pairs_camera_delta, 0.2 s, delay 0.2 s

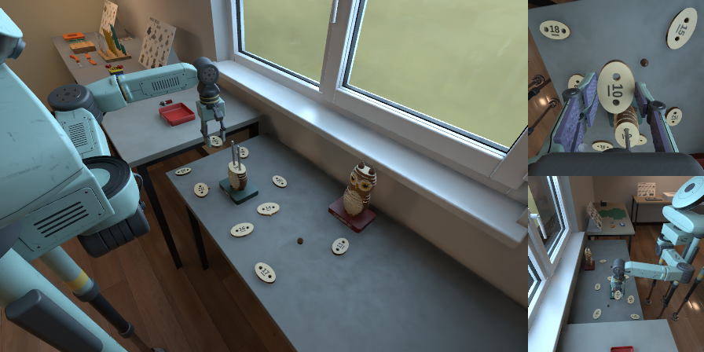R -181 -138 967, -1 75 66, 87 -32 37, 47. Base. Camera 697, 1 -75 -66

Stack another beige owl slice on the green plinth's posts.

position x=+46 y=-28 z=-96 rotation rx=-0.3 ry=-4.6 rz=-3.9 grip=-8 | base forward=+0 left=+0 turn_left=+0.0
